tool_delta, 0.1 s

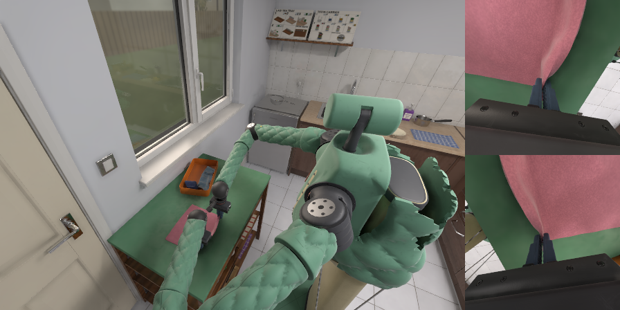R -48 978 765, -1 100 0, -90 -1 43, 5. L -139 976 580, -1 100 1, 91 1 -42, 5. Base. Camera 1824, 1 58 81, 100 -2 0

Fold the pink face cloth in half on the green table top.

R500542464510500500501 L504459464490499500499 B500500500
